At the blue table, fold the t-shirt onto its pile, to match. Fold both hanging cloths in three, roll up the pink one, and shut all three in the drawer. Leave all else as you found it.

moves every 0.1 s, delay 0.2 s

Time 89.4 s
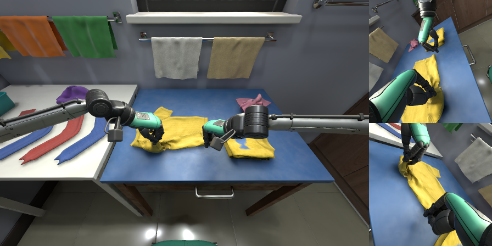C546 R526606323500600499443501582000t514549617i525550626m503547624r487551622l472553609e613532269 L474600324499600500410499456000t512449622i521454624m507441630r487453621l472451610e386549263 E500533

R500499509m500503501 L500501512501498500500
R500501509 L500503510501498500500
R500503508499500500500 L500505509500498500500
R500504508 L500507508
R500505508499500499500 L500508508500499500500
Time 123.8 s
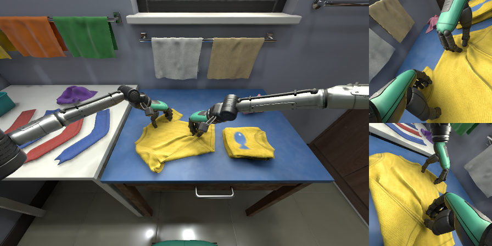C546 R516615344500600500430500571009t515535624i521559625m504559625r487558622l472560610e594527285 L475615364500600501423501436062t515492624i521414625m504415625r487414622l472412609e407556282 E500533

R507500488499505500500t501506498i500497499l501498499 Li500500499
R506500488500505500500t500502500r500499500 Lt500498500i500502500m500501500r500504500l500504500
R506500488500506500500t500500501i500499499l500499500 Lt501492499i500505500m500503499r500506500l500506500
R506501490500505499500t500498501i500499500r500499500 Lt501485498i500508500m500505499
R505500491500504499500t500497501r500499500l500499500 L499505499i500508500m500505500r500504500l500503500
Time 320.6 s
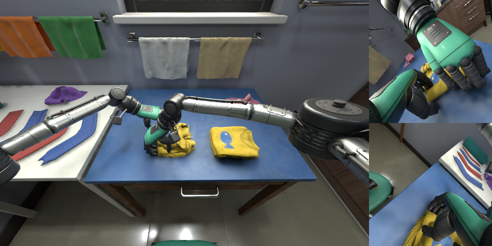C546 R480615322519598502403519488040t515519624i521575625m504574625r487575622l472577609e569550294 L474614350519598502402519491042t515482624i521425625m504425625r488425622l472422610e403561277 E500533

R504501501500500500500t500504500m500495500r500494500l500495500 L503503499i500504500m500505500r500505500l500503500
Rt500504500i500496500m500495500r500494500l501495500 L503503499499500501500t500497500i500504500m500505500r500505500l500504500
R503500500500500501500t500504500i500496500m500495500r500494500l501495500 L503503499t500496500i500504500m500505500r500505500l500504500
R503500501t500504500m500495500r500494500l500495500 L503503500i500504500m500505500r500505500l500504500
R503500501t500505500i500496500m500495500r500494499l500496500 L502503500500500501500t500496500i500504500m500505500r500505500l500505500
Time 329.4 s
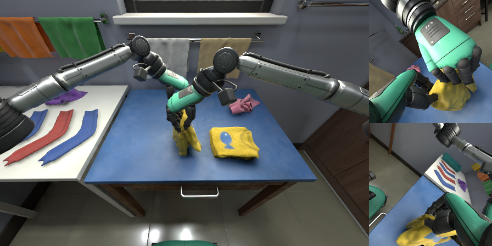C546 R499579321501600500400501497003t515535625i522553626m501553626r487548622l472549609e596540285 L497580349504600500400504494001t520463625i523444626m506450626r488454622l472451609e416543289 E500533

R513490498 L514489498
R514491498 L514491498
R514491499499501500500 L514491499
R514491499 L514491498
R513491498 L513491498
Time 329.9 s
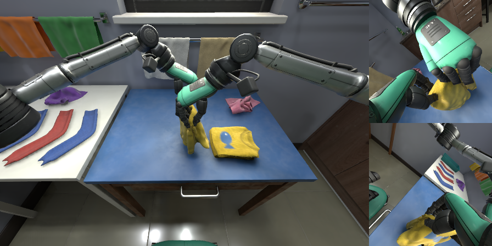C546 R507573320501600500400501498003t515535625i522553626m501553626r487548622l472549609e601538281 L505573348504600500400504494001t520463625i523444626m506450626r488454622l472451609e420539291 E500533

R514491498 L513492498
R513492498 L513492498
R514493498 L514492498500499499500
R514493498 L514493498
R514493498500501500500 L514494498
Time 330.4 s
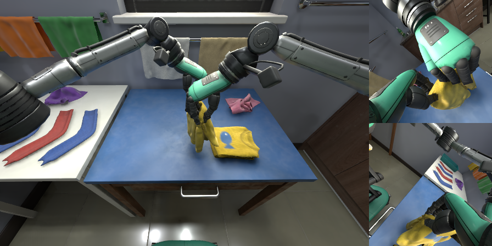C546 R513569319500600500400500499003t515535625i522553626m501553626r487548622l472549609e605537278 L511570347504600500400504494001t520463625i523444626m506450626r488454622l472451609e425537293 E500533

R513494497 L514494498500500499500
R514495497e509496491 L514494498
R514495498e509496491 L514495498e508494501
R514496498 L514496498501499499500
R513497498 L513497498
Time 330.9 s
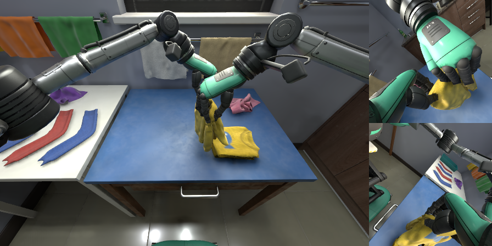C546 R521566318500600500400500500003t515535625i522553626m501553626r487548622l472549609e610536273 L519566346506600500400506493001t520463625i523444626m506450626r488454622l472451609e429536294 E500533

R509498499 L509498498
hold
R500500500
hold
hold
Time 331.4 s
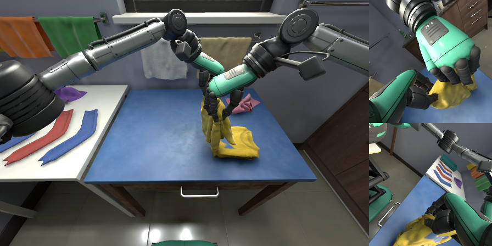C546 R525565318500600500400500500003t515535625i522553626m501553626r487548622l472549609e612536270 L523565346506600501400506493001t520463625i523444626m506450626r488454622l472451609e432534295 E500533

hold
hold
B500498500
B500491500
B500478500
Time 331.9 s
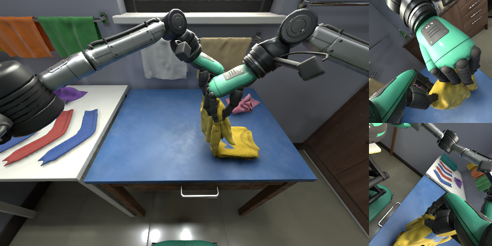C546 R525565318500600500400500499003t515535625i522553626m501553626r487548622l472549609e612536270 L523565346507600501400507493001t520463625i523444626m506450626r488454622l472451609e432534295 E500533

B501464501
B501452501
B501445501
B501443500
B502446501
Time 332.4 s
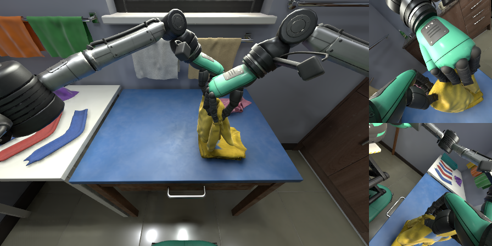C546 R525565318501600500400501499003t515535625i522553626m501553626r487548622l472549609e610536270 L523565346507600501401507493001t520463625i523444626m506450626r488454622l472451609e430534295 E500533

B501452501
B501461501
B500474500
hold
hold
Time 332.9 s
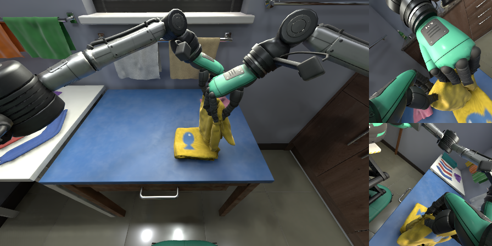C546 R525565318500600500400500500003t515535625i522553626m501553626r487548622l472549609e610536270 L523565346506600501400506493001t520463625i523444626m506450626r488454622l472451609e430534295 E500533

hold
hold
hold
hold
hold
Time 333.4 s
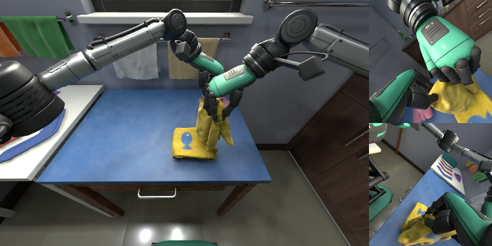C546 R525565318500600500400500499003t515535625i522553626m501553626r487548622l472549609e613536270 L523565346507600501401507493001t520463625i523444626m506450626r488454622l472451609e433534295 E500533

hold
hold
hold
hold
hold
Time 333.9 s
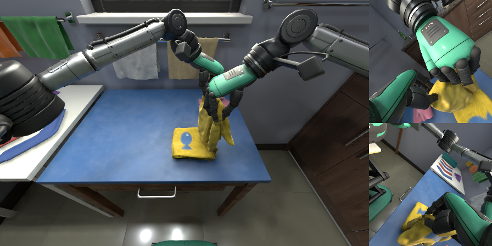C546 R525565318500600500400500499003t515535625i522553626m501553626r487548622l472549609e613536270 L523565346507600501400507493001t520463625i523444626m506450626r488454622l472451609e433534295 E500533

hold
hold
hold
hold
hold
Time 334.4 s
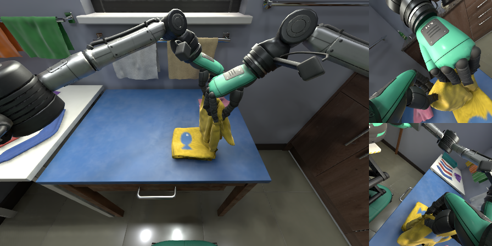C546 R525565318500600500400500499003t515535625i522553626m501553626r487548622l472549609e612536270 L523565346507600501400507493001t520463625i523444626m506450626r488454622l472451609e432534295 E500533

hold
hold
hold
hold
hold
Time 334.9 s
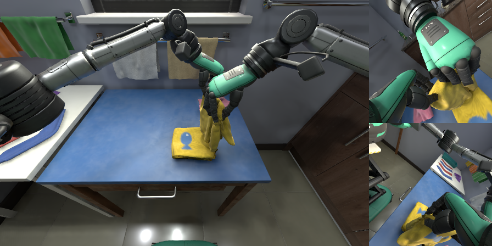C546 R525565318500600500400500499003t515535625i522553626m501553626r487548622l472549609e612536270 L523565346507600501400507493001t520463625i523444626m506450626r488454622l472451609e432534295 E500533

hold
hold
hold
hold
hold
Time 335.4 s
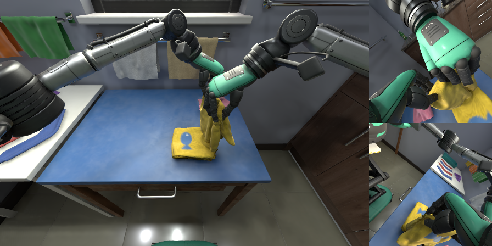C546 R525565318500600500400500499003t515535625i522553626m501553626r487548622l472549609e612536270 L523565346507600501400507493001t520463625i523444626m506450626r488454622l472451609e432534295 E500533

hold
hold
hold
hold
hold
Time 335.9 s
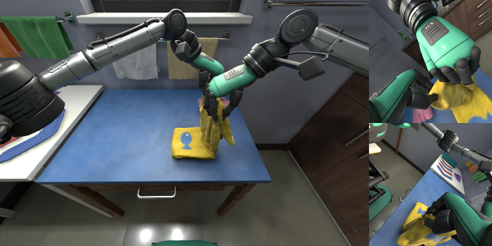C546 R525565318500600500400500499003t515535625i522553626m501553626r487548622l472549609e612536270 L523565346507600501400507493001t520463625i523444626m506450626r488454622l472451609e432534295 E500533

hold
hold
hold
hold
hold
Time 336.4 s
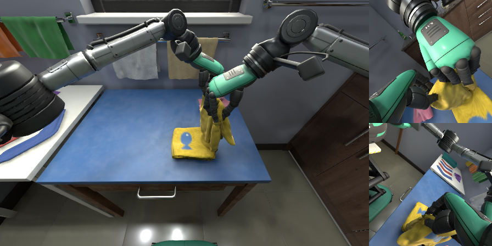C546 R525565318500600500400500499003t515535625i522553626m501553626r487548622l472549609e612536270 L523565346507600501400507493001t520463625i523444626m506450626r488454622l472451609e432534295 E500533

R501500500 L501500499
R506500499 L506500499
R512500499500499500500 L512500499
R514499498 L515499499
R513500498500498500500 L513499499
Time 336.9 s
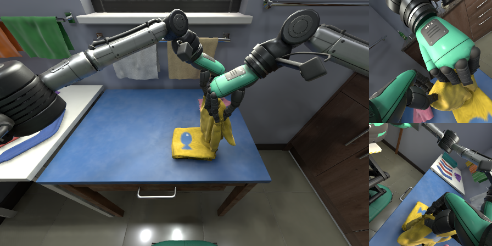C546 R526565318500600500400500499003t515535625i522553626m501553626r487548622l472549609e613536270 L524565346507600501400507493001t520463625i523444626m506450626r488454622l472451609e433534295 E500533

R510500499 L510500498
R507500499 L507500499500500499500
R505500499 L505500499
R503501499501499500500 L503501499
R500503500 L500502499
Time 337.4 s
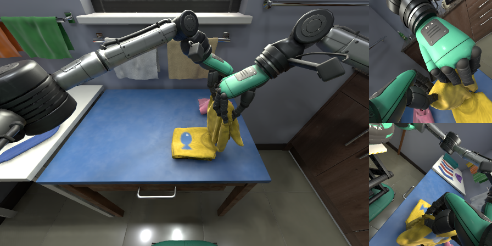C546 R532565317500600500400500497003t515535625i522553626m501553626r487548622l472549609e615536267 L530566345507600501401507493001t520463625i523444626m506450626r488454622l472451609e438534296 E500533

R497504500500500500500 L497504499
R494506499 L494506500
R492508499 L492508500
R491510500 L491509500
R491509500 L491509500
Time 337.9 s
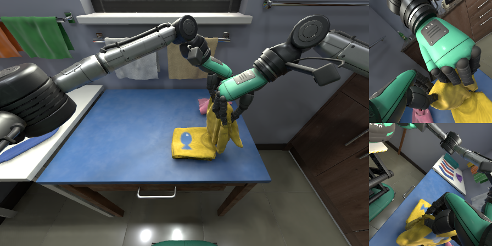C546 R531568317500600500400500497003t515535625i522553626m501553626r487548622l472549609e615537266 L529568345507600501401507493001t520463625i523444626m506450626r488454622l472451609e437536295 E500533

R491509500 L491509500
R490508499 L490508500
R489508499501500499500 L489508499
R488507500 L488508499
R487507500500500499500 L487508500500501499500e488503497
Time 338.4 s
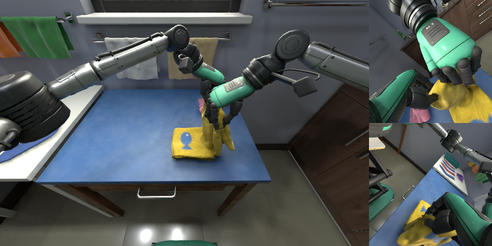C546 R527572317500600500400500497003t515535625i522553626m501553626r487548622l472549609e614539269 L525572345507600501401507493001t520463625i523444626m506450626r488454622l472451609e433538295 E500533

R486508500500500498500 L487507500
R486508499 L486508500500500499500
R486508499500500498500e492498509 L486508499499500499500
R487508499500500498500 L486509499499500498500
R487509500 L488509499
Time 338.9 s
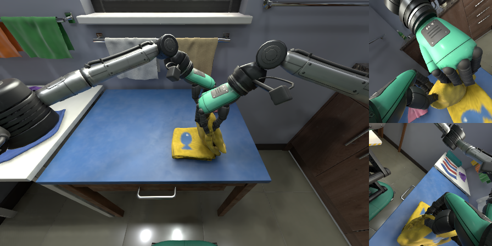C546 R520576317503600500400503497003t515535625i522553626m501553626r487548622l472549609e610540273 L519576345509600501401509493001t520463625i523444626m506450626r488454622l472451609e427541293 E500533

R487509500501500498500 L488509500500500499500
R488510500 L488510500500500499500
R488510500500500498500 L488511500500500498500
R488511499500500498500 L488511499500500498500
R487511499500500497500 L488511500500500498500
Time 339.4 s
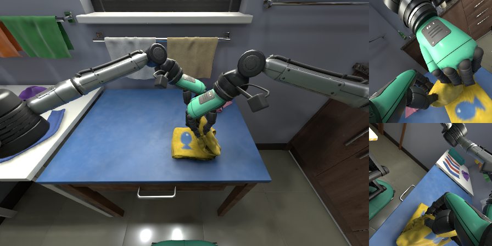C546 R514581317507600501400507496003t515535625i522553626m501553626r487548622l472549609e605540277 L512581345511599500401511493001t520463625i523444626m506450626r488454622l472451609e421544291 E500533

R488512499 L488511500500500498500
R488511500501500498500 L488512499500500498500
R489511500501500497500 L489511499500500498500
R490511500 L490511500500500498500
R490511499500500498500 L490510500500500498500e492504494
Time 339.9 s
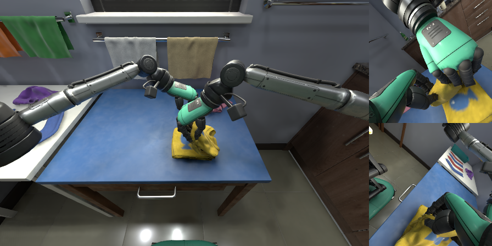C546 R508587317510599500401510496003t515535625i522553626m501553626r487548622l472549609e600541281 L506587345515599501401515493001t520463625i523444626m506450626r488454622l472451609e415549288 E500533

R491510499500501498500 L490510500501500498500e492504494
R491509499500500497500 L491509499501500498500e492504494
R492510500500500497500 L492510499500500498500
R491509500500500498500 L492510500500500497500
R492509500501500498500 L493509500500500497500
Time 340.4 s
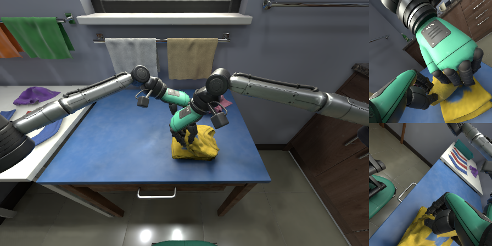C546 R503593317515599501401515497003t515535625i522553626m501553626r487548622l472549609e595543285 L501592345518598502402518493001t520463625i523444626m506450626r488454622l472451609e411552285 E500533

R493509499501500497500 L493509500500500498500
R494508499 L493508499500500498500
R494507500500500498500 L494508500500500498500
R496505500 L497505500500500498500
R498502500500500499500 L499501500
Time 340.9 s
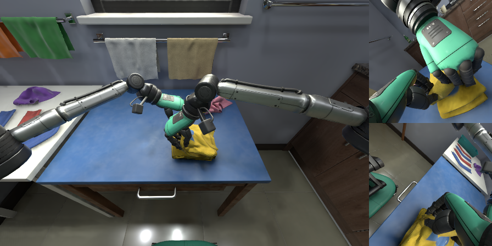C546 R499598317520598501402520497003t515535625i522553626m501553626r487548622l472549609e591544287 L497598345523597502403523493001t520463625i524444626m506450627r488454622l472451609e409556283 E500533

Rm503487494
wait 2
Rt506541479
hold
L501500500
Rm504487493
hold
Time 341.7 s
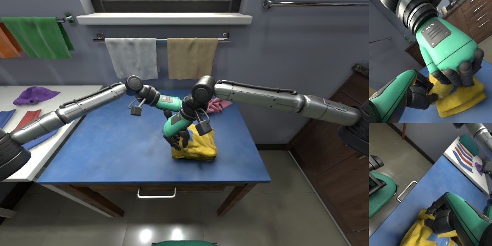C546 R499599317521598501402521497003t515535625i522553626m501553626r487548622l472549609e589544288 L497599345524597502403524493001t520463625i524444626m506450627r488454622l472451609e408557282 E500533

L500499500
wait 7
R500501500 L500501500
R499502500 L499503500500500501500
R498504500 L499504500
R498504500500500501500 L498504500500500502500
R498505501e500500500 L498505500
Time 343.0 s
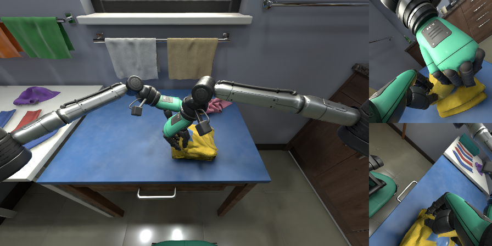C546 R499599317521598501402521497003t515535625i522553626m501553626r487548622l472549609e589544288 L497599345524597502403524493001t520463625i524444626m506450627r488454622l472451609e408557282 E500533

R498504501e499499501 L498504500
R498504501500500501500 L499504500500500501500
R499503500 L499503500
R499502500 L500502500500500501500
hold
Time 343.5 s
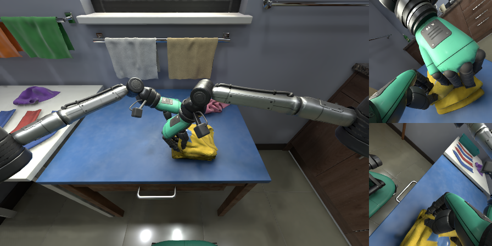C546 R497601318520598501402520496003t515535625i522553626m501553626r487548622l472549609e588545288 L496601345522598501403522493001t520463625i524444626m506450627r488454622l472451609e409557282 E500533

R500500500
hold
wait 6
R499499500500500501500t505536482i497481491m503490494r500502500l500502501 L498499500500500501500t500466483i496518491m499510494r499497500l500498500
R498498500t502516493i499497497m503502498r500508500l498510502 L497499500500500502500t497486493i497503497m498495498r499489501l498490501
R497498500500500502500t500492499i499516500m501517500r498527502l499521501 L496499500500500502500t496511499i499485500m499483500r499479501l499479501
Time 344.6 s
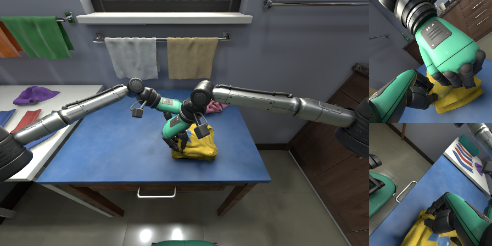C546 R497602318519598501402519496003t515535625i522553626m501553626r487548622l472549609e588545288 L496602345521598501402521493001t520463625i523444626m506450627r488453622l472451609e409557282 E500533

R496498500t500482500i499519500m501517499r499525500l500523500 L497499500500500502500t497521500i502482499m500472501r500477501l500478500
R496499499500500502500t500478501i498520499m501516499r501517499l501515499 L496498500500500502500t497525501i501482499m501478499r501486499l501485499
R497499499500500502500t500486500i499512499m501510499r502507498l501510498 L497498500500500502500t499514500i500491499m501489498r501491499l501491499
R497499500500500502500t500496500i500505500m501505500l501505499 L496498500500500502500t500504500i500498500m500499499r501494499l501494499
R497499500500500502500 L497498500
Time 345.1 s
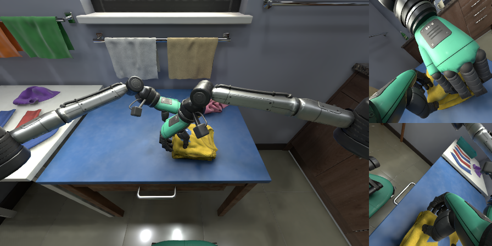C546 R495601318516599501401516496040t515518624i521574625m504573625r487575622l471574610e588545288 L494601345518598501402518493044t515482624i521424625m504423626r487429622l471426610e408556282 E500533

R496499500t500501500i500499500 L496499500500500502500
R497499499500500502500t500501500 L496499499t500499500
R497498500500500502500 L497499499499500502500
R497499499500500502500 L497498500499500502500
R496499500500500502500 L497498500500500502500
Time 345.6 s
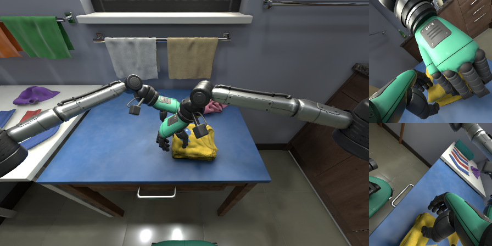C546 R494601318513599501401513496044t515517624i521576625m504576625r488577621l472578609e588546288 L492601345515599501401515493044t515483624i521423625m504424625r488423622l472421609e408555282 E500533

R496499500500500502500 L496499500500500502500
R497498500500500502500 L496499500500500502500
R497498500 L497498500500500502500
R498499500500500501500
hold
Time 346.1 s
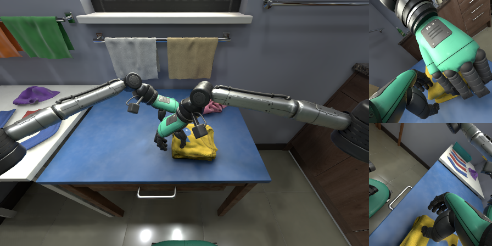C546 R492600318510600501401510496044t515517624i521576625m504576625r488577621l472578609e588547288 L490601345511599500401511493044t515483624i521423625m504424625r488423622l472421609e408554282 E500533

hold
hold
R501492499500501501500t500496500i500504500m500504500r500504500l500505500 L499494500500499500500t500504500i500496500m500496500r500496500l500496500e498494500
R502485499 L497489501500498500500
R502481500500501501500l500503500 L496485501500496500500
R503483500500502501500 L496486501500496500500
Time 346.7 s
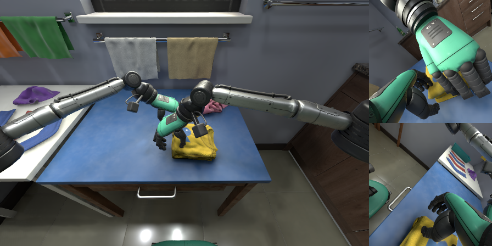C546 R492600317509600501400509497045t515517624i521577625m504577625r488578621l472580609e588547288 L490600345510599501401510493045t515483624i521423625m504423625r488422622l472420609e407553282 E500533

R504484500500503501500 L495486502500495500500
R505485500500503501500 L495488502500495500500
R505486499499503501500 L495488502500494500500
R506486499500504501500e508492497 L494489503500493500500
R508487501500505502500e510492495 L493489503500492500500
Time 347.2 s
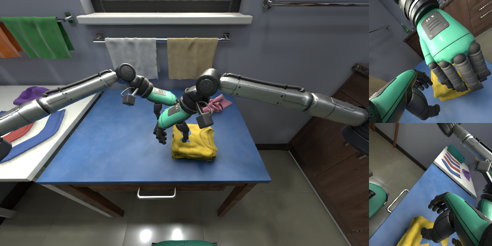C546 R493590318506600500400506501052t515513624i521580625m504580625r488581621l472583609e591544287 L487593346510599501402510484051t515486624i521420625m504420625r488420622l472418609e404550282 E500533

R510488502499506502500 L492490503500492500500
R514487503498508502500 L491490504499491500500
R517488504498510502500 L490492505498490500500
R521488507498512502500 L490491506497489499500
R523489508498514503500 L489491506497488499500
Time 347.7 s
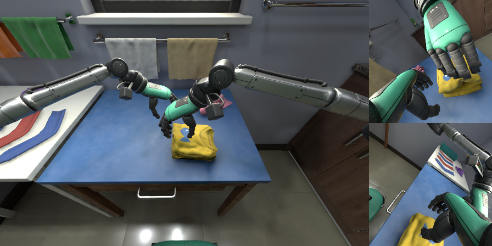C546 R498584319503600498401503512052t515513624i521580625m504580625r488581621l472583609e596541284 L483587348510599502405510470051t515486624i521420625m504420625r488420622l472418609e401547280 E500533

R526489509497515503500 L488491506497487499500
R527490509496516503500 L488492506497486499500e492492495
R529490510496517504500e521495481 L487492507497485498500e492492495
R529490511497518504500 L488493507496485498500e493495494
R530491512497518504500 L488493507496485497500e494495495
